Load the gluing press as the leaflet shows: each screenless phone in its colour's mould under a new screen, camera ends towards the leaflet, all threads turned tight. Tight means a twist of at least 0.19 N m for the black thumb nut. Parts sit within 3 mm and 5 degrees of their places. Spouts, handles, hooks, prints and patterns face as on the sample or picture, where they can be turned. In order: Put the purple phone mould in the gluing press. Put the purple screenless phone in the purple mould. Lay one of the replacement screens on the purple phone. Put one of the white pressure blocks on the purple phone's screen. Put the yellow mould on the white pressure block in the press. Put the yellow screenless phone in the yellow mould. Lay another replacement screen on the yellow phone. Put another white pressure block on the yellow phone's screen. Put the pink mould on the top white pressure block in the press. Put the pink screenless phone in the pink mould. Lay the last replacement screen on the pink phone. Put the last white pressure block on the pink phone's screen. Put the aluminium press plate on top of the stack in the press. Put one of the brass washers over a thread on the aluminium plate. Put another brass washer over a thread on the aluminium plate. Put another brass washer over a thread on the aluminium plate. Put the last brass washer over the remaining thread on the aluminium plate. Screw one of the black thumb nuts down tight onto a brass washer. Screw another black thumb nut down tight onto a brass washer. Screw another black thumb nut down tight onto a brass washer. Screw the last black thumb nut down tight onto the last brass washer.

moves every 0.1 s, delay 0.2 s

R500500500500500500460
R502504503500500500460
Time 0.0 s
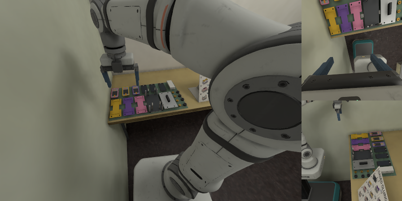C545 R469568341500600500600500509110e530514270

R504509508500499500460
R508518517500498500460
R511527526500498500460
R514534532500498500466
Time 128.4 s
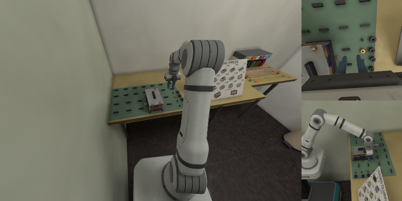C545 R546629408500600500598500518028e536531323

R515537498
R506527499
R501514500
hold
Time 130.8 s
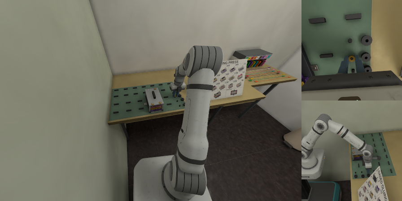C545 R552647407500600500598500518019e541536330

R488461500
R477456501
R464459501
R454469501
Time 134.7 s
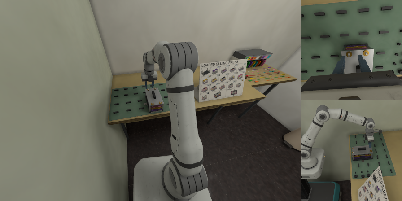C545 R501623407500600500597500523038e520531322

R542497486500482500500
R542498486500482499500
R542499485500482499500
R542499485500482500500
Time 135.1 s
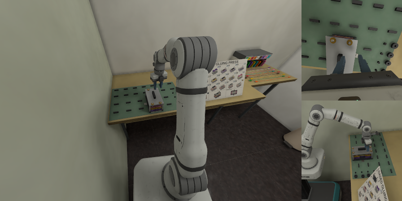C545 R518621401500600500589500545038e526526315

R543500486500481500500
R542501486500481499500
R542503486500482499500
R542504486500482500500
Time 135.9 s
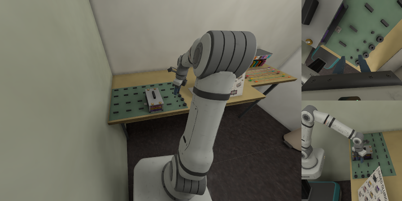C545 R552624389500600500555500584038e538522307

R534532489499489500500
R526538491500495500500
R515534495
R507525497
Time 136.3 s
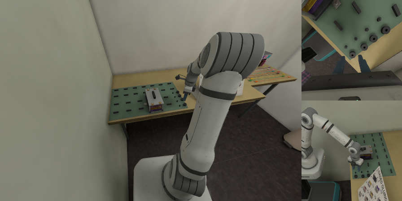C545 R567638384499600500540501592038e544524310

R501513499500500499500
hold
hold
hold
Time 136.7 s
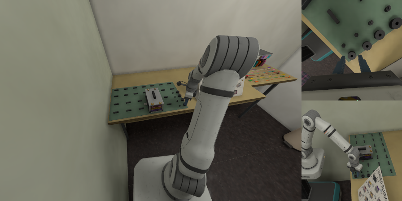C545 R567643383500600500540500592038e546526314

hold
R500505501
R500510500
R500513500
R500512500
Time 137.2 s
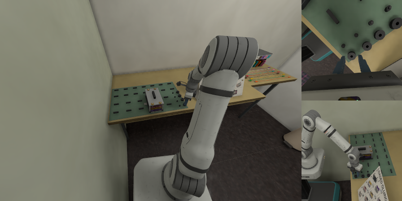C545 R567645384500600500540500592038e546527315

R500510500
R500507500
R500503500
hold
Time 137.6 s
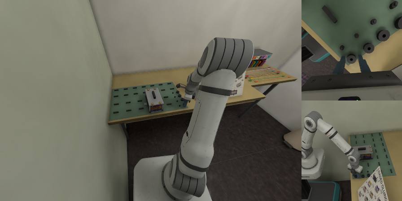C545 R567649384500600500540500592038e547528317

hold
R500500500500500500477
hold
hold
hold
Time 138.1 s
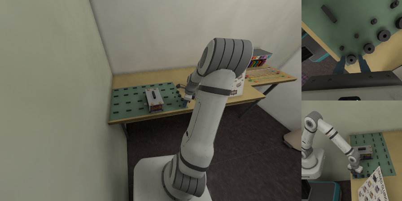C545 R567649384500600500540500592031e547528317

hold
hold
R500498499
R499491499
R498482499
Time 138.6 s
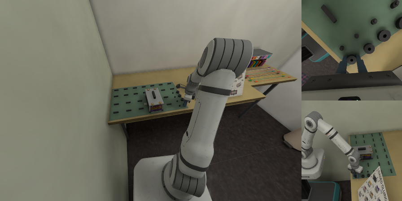C545 R567649384500600500540500592026e547528317

R495469499
R491460498500497500500
R482456496500486500500
R473458494500473500500
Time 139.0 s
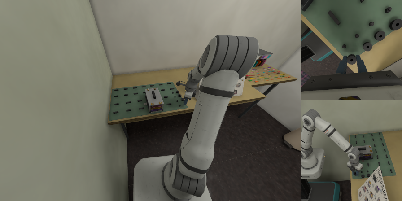C545 R565638383500600500539500592026e544525311

R465467492500460500500
R461477491500452500500
R459487490499449501500
R459493491500448501500
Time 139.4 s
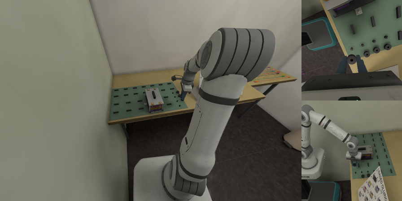C545 R553624380501600500489500599026e538520300

R459497491500448501500
R459499491500449500500
R461500491500451500500
R464501492500454500500
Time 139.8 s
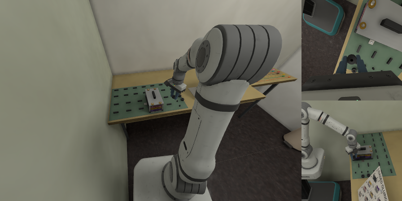C545 R536622377500600500426500568026e533518296

R466501492500456501500
R467503492500459501500
R472505494500472501500
R480506495500487500500
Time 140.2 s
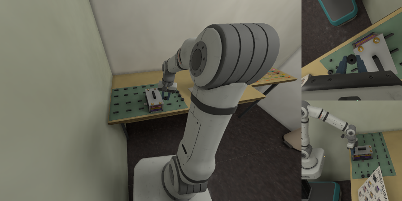C545 R522623374500600500401500512026e529517293

R489504497
hold
R500500500
hold
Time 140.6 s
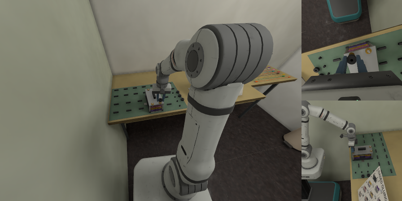C545 R516625373500600500400500500026e528518294

hold
R500502500
R500505500
R500507500
R500507500
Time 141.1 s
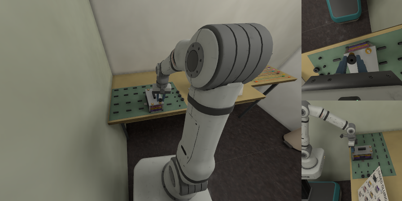C545 R516625373500600500400500500026e528518294

R500504500
hold
hold
R500500501500523500500
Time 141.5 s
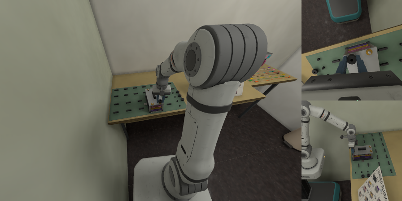C545 R516627373500600500400500500026e528518295

R500500501500546500500
R500500501500559500500
R500500501500560500500
R500500501500560500500
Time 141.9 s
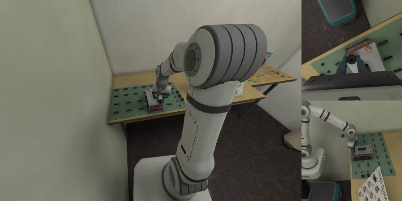C545 R516627373500600500408500539026e528518295

R500500501500560500500
R500500501500560500500
R500500501500560500500
R500500501500560500500
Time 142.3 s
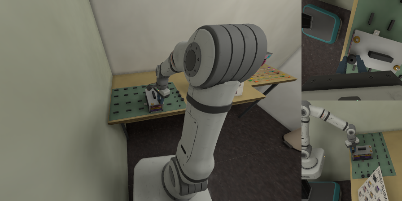C545 R516627373500600500467500594026e528518295

R500500501500560500500
R500500501500560500500
R500500501500560500500
R500500501500561500500
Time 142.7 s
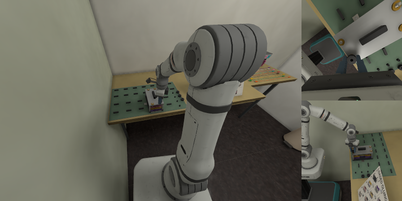C545 R516628373500600500548500588026e528518295

R500500501500561500500
R500500501500560500500
R500500501500560500500
R500500501500560500500
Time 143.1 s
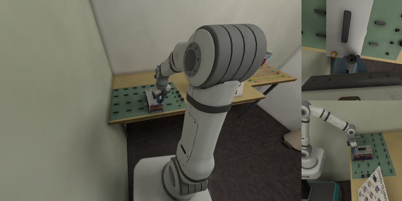C545 R516628373500600500599500513026e528518295

R500500501500560500500
R500499501500560500500
R500499501500560500500
R500499501500560500500
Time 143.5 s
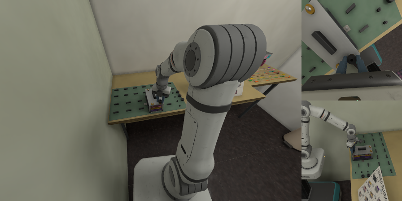C545 R516628373500600500583499444026e528518296

R500499501500560500500
R500499501500560500500
R500499501500560500500
R500499501500560500500
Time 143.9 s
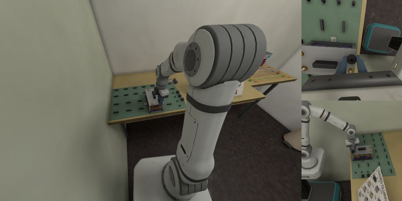C545 R516628373500600500514500401026e528518295

R500499501500560500500
R500499501500560500500
R500499501500558500500
R500499501500544500500
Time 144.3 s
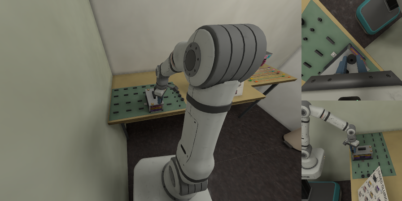C545 R516628373500600500436500423026e528518295

R500499501500528500510
R500499501500514500506
hold
R500500500
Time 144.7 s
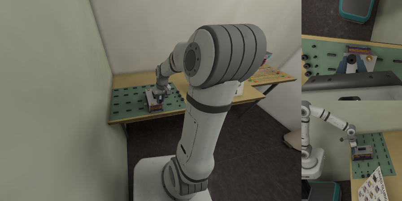C545 R516628373500600500405500468027e528518295

hold
hold
R500500500500476500500
R500500500500453500500
R500500500500441500500
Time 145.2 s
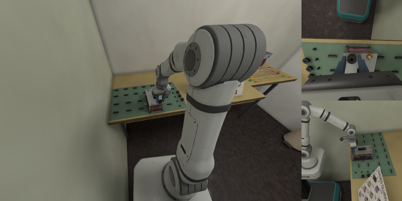C545 R516628373500600500405500468032e528518295

R500500500500441500500
R500500500500440500500
R500500499500440500500
R500500499500440500500
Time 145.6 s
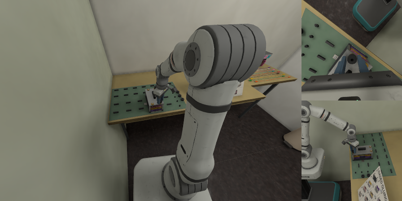C545 R516628373500600500457500410032e527518296

R500499500500440500500
R500499500500440500500
R500500500500441500500
R500500500500441500500
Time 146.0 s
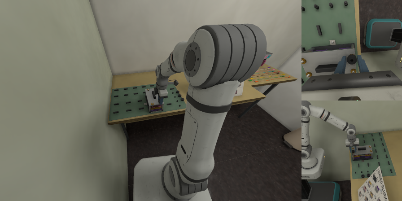C545 R516628373500600500548500412032e528518295

R500500500500440500500
R500500500500440500500
R501500500500440500500
R500499500500440500500
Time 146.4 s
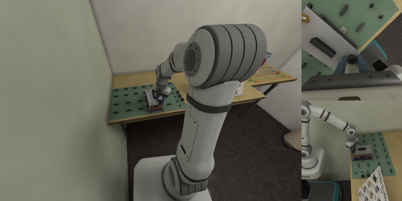C545 R516628373500600500597500476032e528518295

R500499500500440500500
R500500500500440500500
R500500500500440500500
R500500500500441500500
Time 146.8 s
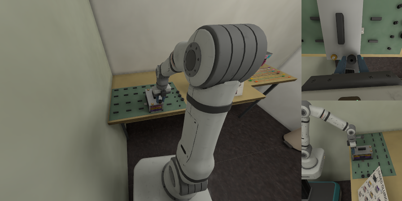C545 R516628373500600500588500547032e528518295

R500500500500441500500
R500500500500440500500
R500500500500440500500
R500500500501440500500
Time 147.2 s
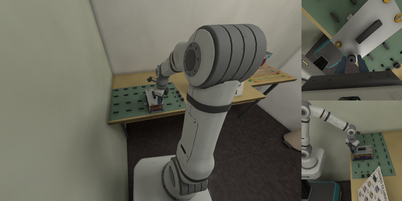C545 R516628373500600500525500597032e528518296

R500500500501440500500
R500499500500440500500
R500499500500440500500
R500500500500440500500
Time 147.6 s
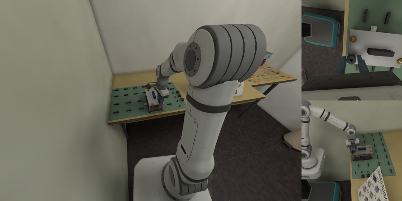C545 R516628373500600500445500583032e528518296

R500500499500443500500
R500500500500456500500
R500500500500471500500
R500500500500486500500
